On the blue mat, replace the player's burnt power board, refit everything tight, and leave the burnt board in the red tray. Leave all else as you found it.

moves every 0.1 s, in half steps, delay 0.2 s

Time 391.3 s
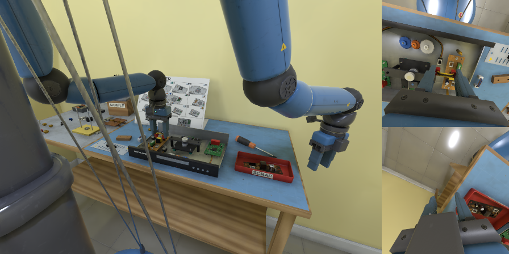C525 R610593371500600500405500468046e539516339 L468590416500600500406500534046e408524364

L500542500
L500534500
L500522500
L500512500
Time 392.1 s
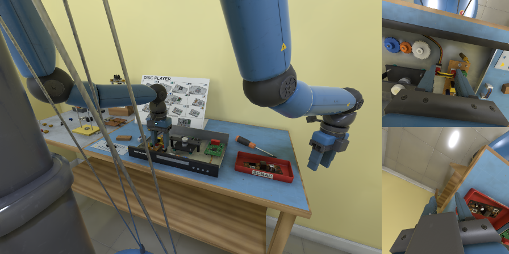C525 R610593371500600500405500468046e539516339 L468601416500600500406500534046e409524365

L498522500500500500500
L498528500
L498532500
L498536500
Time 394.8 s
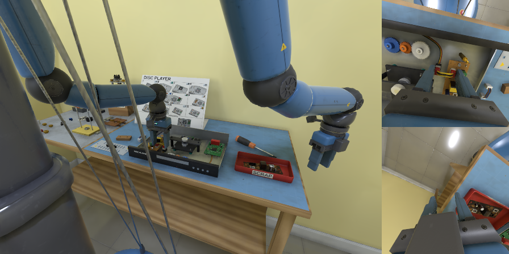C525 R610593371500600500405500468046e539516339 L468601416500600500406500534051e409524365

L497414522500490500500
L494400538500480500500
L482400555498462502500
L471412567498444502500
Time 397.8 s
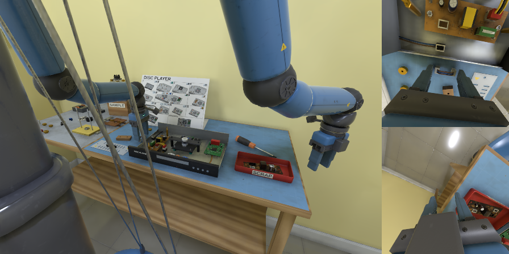C525 R610593371500600500405500468046e539516339 L440605441500600499465499406059e409524371

hold
hold
L498500498500500500460
L498500498500500500460
L500498500502500500460
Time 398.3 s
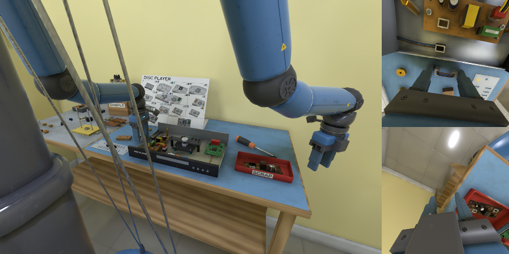C525 R610593371500600500405500468046e539516339 L440606441500600500465500406059e409524372

hold
L500500500500500500460
L500500500500500500490
L500492500500500500490
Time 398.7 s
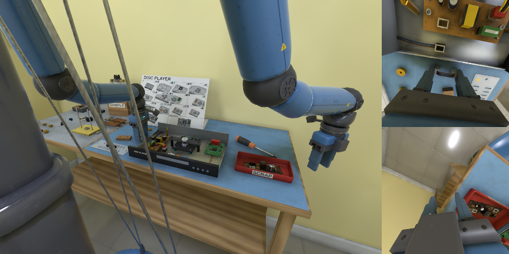C525 R610593371500600500405500468046e539516339 L440606441500600500465500406050e409524371

L500480500500500500490
L499462504500502500500
L502438509500506500500
L508424520500518500500
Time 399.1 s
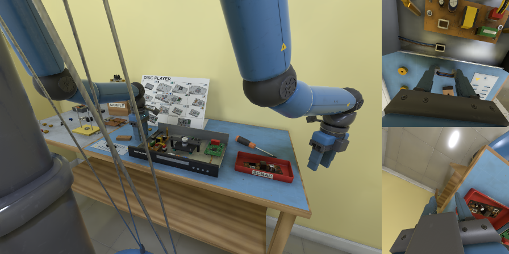C525 R610593371500600500405500468046e539516339 L440604441500600500465500406049e408524371

L517422534498536500500
L526432539498556500500
L532452530500570502500
L535470518500578500500
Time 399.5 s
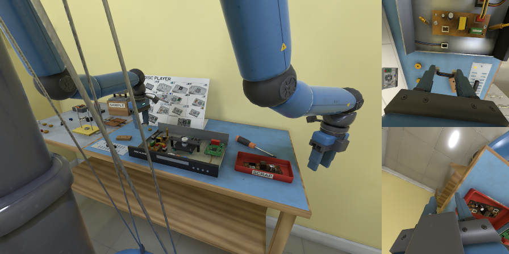C525 R610593371500600500405500468046e539516339 L442589445500600500451500413049e409524373

L536480506500580500500
L533490497500580500500
L534500487500582500500
L533510479500580498500
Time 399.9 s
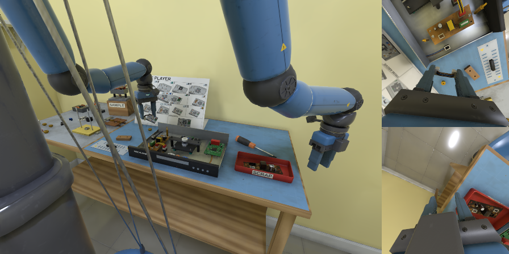C525 R610593371500600500405500468046e539516339 L449581450500600500412500453049e413522379

L532522466500576500500
L528532459500564500500
L517536459500546500500
L509526469500526500500
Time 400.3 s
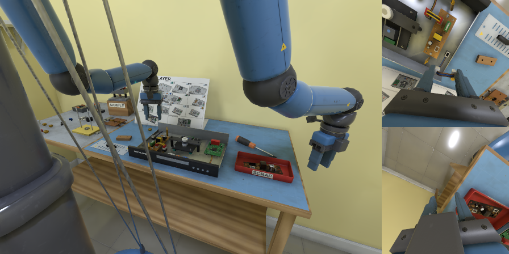C525 R610593371500600500405500468046e539516339 L457583446500600500401500511049e414522378

L503510486500510500500
hold
L500500500
hold
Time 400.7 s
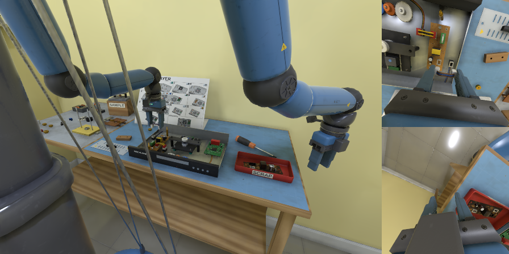C525 R610593371500600500405500468046e539516339 L459589439500600500406500534049e414523374

L500500500
hold
hold
hold
hold
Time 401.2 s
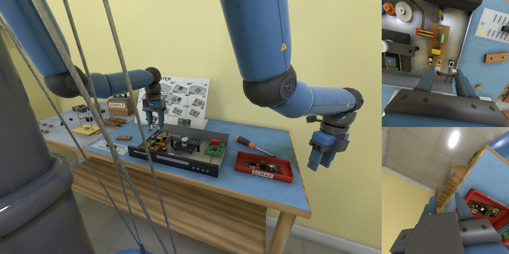C525 R610593371500600500405500468046e539516339 L459589439500600500406500533049e413523374

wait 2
L500510500
L500522500
L500534500
L500542500
L500540500500498498500
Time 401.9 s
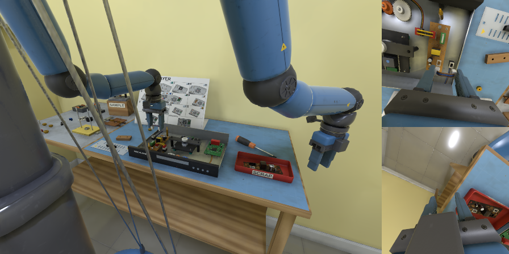C525 R610593371500600500405500468046e539516339 L459591439500600500406500533049e414523375

L500532500
L500522500500500500500
L500512500
hold
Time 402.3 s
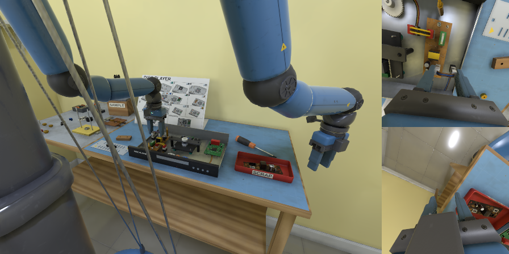C525 R610593371500600500405500468046e539516339 L459600439500600500405500533049e415523376

hold
L500508500
L500516500
L498524500
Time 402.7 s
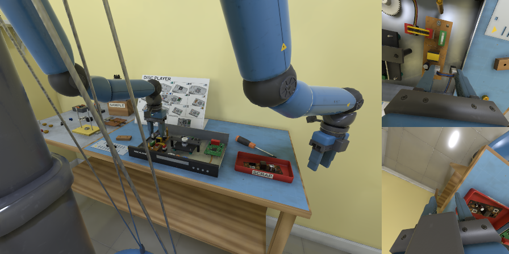C525 R610593371500600500405500468046e539516339 L460601440500600500406500533049e415522376

L498530500
L498532500
L498536500
hold
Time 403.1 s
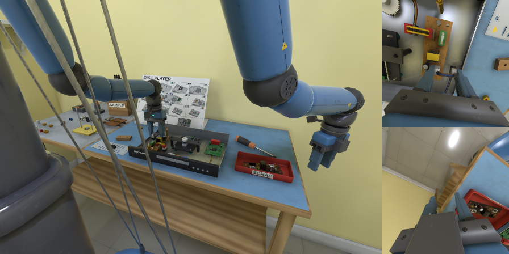C525 R610593370500600500405500468046e539516339 L459602439500600500406500533049e416522377

L498534500
L498526500
L498516500
L498506500
L500498500
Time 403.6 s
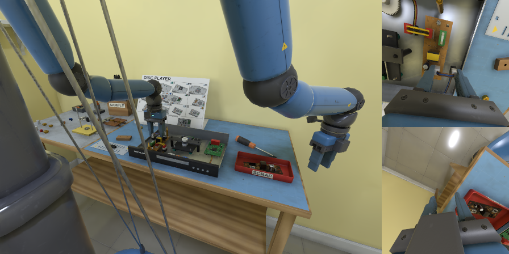C525 R610593370500600500405500468046e539516339 L459602440500600500406500533049e415522377

L500496500
L500494500
hold
hold
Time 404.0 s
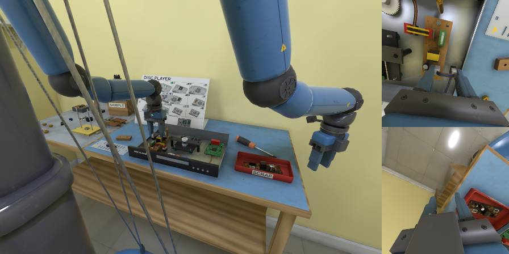C525 R611593371500600500405500468046e539517339 L459602440500600500406500533049e415523376

L500500500500500500500
hold
hold
hold
L498498500500500500510
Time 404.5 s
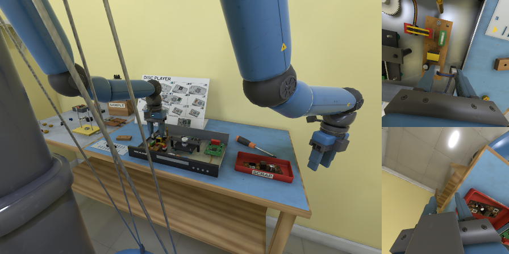C525 R610593371500600500405500468046e539516339 L459602439500600500406500533049e415522376

L498498498500500500505
hold
hold
hold
L500500500
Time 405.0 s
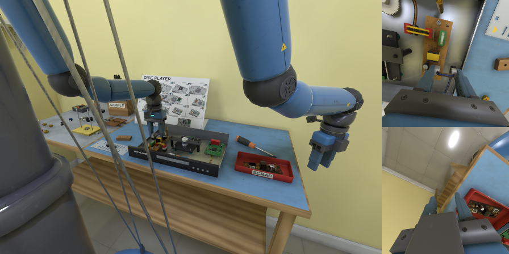C525 R610593371500600500405500468046e539516339 L459602439500600500406500533054e415523376

hold
L500488500
L500472500
L496450499500494500500
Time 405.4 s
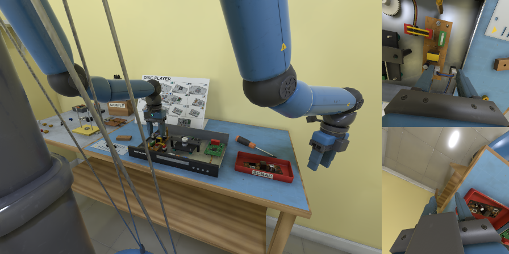C525 R610593371500600500405500468046e539516339 L459601439500600500406500533054e414523376

L487432495500484500500
L460430487500462500500
L431440477498438500500
L409466467498422500500
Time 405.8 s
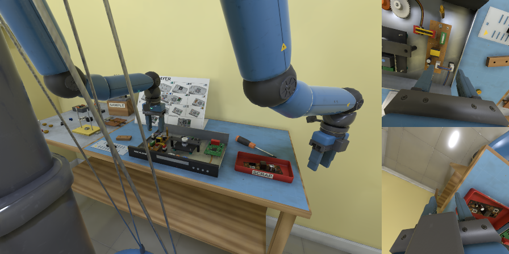C525 R610593371500600500405500468046e539516339 L458591439500600501404500527054e413523373

L393494464500414500500
L387516463500410502500
L390530461500410502500
L395546464500410500500
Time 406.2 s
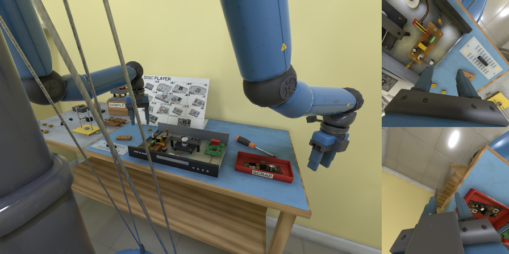C525 R610593371500600500405500468046e539516339 L440583433501600500404501473054e404525361

L399558465500412500500
L418562472500426502500
L443558481500446502500
L470538489500470502500
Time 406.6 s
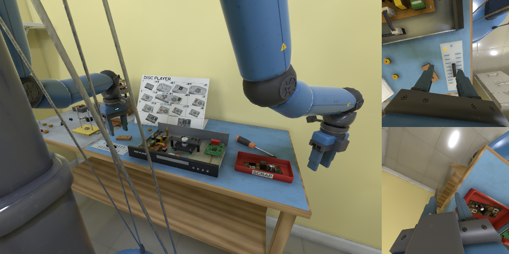C525 R610593371500600500405500468046e539516339 L415594424501600500447501415054e401523345

L491516496500488502500
hold
hold
hold
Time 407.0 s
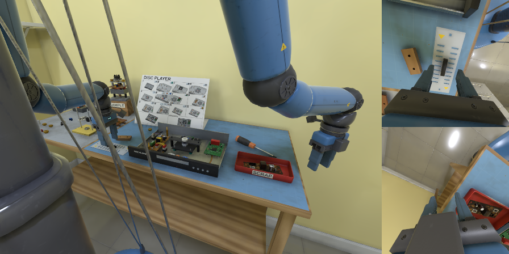C525 R610593371500600500405500468046e539516339 L409601422500600500465500406054e402523345

hold
hold
L498504502500500500472
L500508502
L502510502
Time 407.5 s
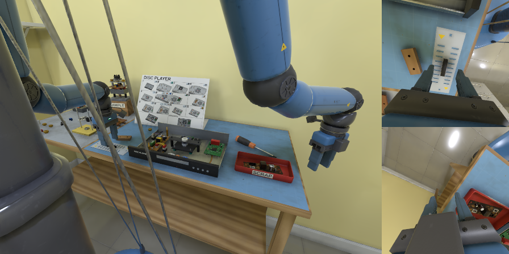C525 R610593371500600500405500468046e539516339 L409601422500600500465500406054e402523345

L501514504
L500518502500502500500
L500522500
L500520500
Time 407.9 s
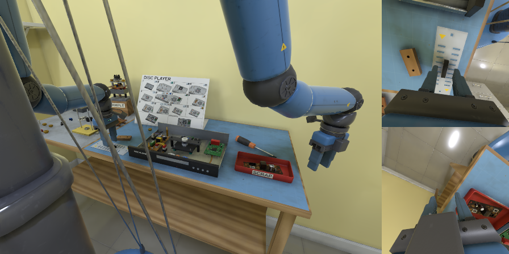C525 R610593371500600500405500468046e539516339 L409603423500600500465500406030e402524346

L500514500
L500508500
hold
hold
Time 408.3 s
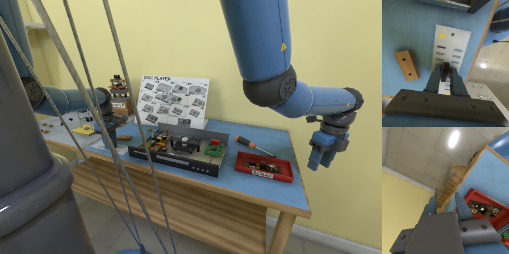C525 R610593371500600500405500468046e539516339 L409608423500600500464499407026e402524347

hold
L498498500500500498482
hold
L500500500
hold
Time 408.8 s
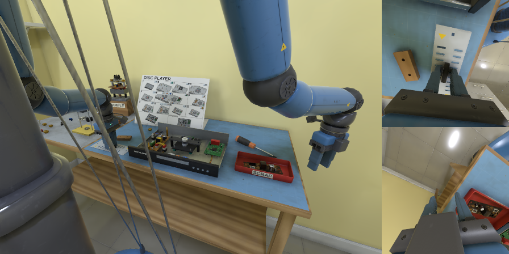C525 R610593371500600500405500468046e539516339 L409608423500600500464500407026e402524347

hold
hold
hold
hold
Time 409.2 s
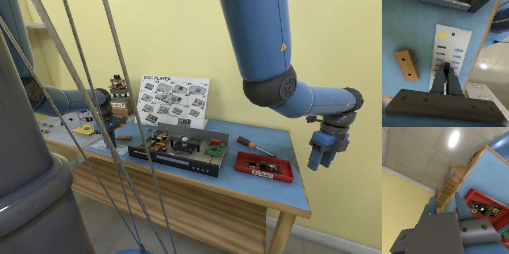C525 R610593371500600500405500468046e539516339 L409608423501600500464500407011e402524347

L500492500500500500497
L500476500
L504452501500506500500
L510424500500516500500
L528408502500532500500
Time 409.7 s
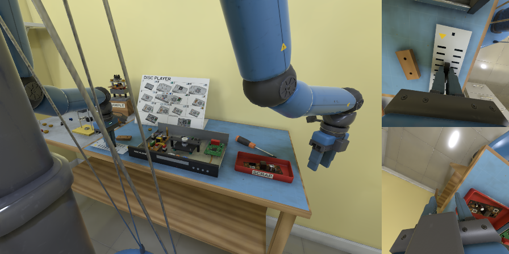C525 R610593371500600500405500468046e539516339 L409605423501600500464500407011e402524347

L554406504500554500500
L581426506500572500500
L602452510500584500500
L616478513500588500500
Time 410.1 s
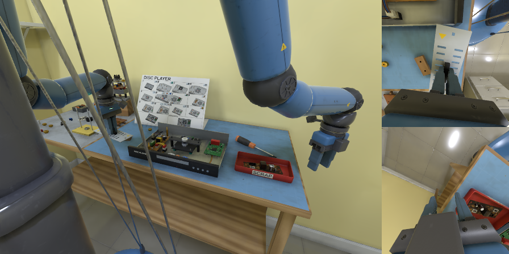C525 R610593371500600500405500468046e539516339 L416587423500600500442500418011e400523345

L620498512498588500500
L621514510498590500500
L619528510500590498500
L605538509500578498500
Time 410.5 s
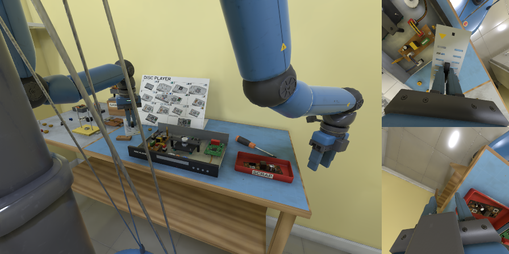C525 R610593371500600500405500468046e539516339 L443581426500600500403500477011e403525359

L578540507500562500500
L548532505500540498500
L522516501500518498500
hold
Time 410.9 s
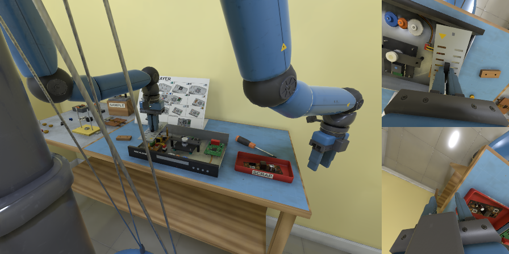C525 R610593371500600500405500468046e539516339 L461588428499600500404499526011e410524367

hold
hold
hold
hold
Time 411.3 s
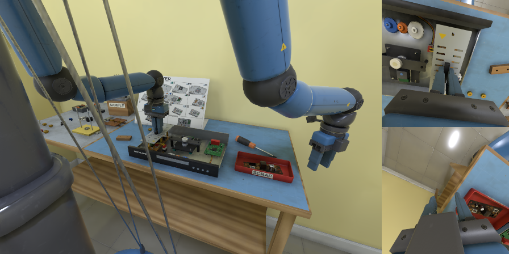C525 R610593371500600500405500468046e539516339 L464590428500600500406500534011e411524368

hold
hold
hold
hold
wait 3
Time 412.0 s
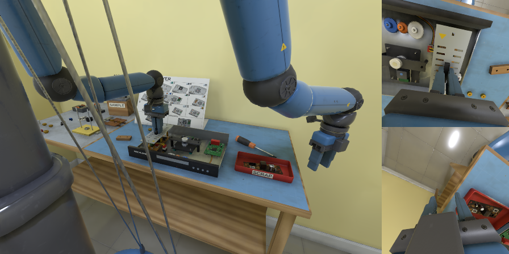C525 R610593371500600500405500468046e539516339 L464590428500600500406500534011e411524368

L500512500
L498524500
L498528500
L500522500
L500512500
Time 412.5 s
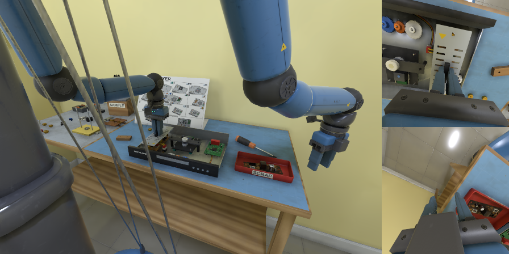C525 R610593371500600500405500468046e539516339 L464595428500600500406500534011e411524369

hold
hold
L500500500500500500515
hold
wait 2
